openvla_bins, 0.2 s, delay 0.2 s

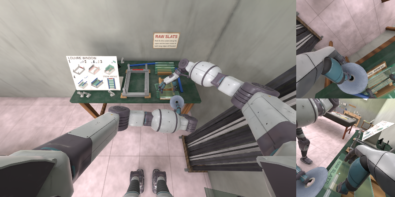R 174 -68 885, 0 74 68, -99 7 -8, 89, tips 24 1 153, 34 111 155, 10 111 153. L 257 67 866, 6 -76 65, 3 -64 -76, 3, tips 26 -42 154, 35 -68 155, 9 -62 153. Base. Head 0 54. Camera 726, 0 -59 -81

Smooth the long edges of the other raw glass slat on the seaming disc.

128 128 128 128 128 128 183 128 128 128 128 128 128 128 128 128 94 128 128 128 128 128 0 128 128 128 128 128 128 128 128 128 128 128 128 128 128
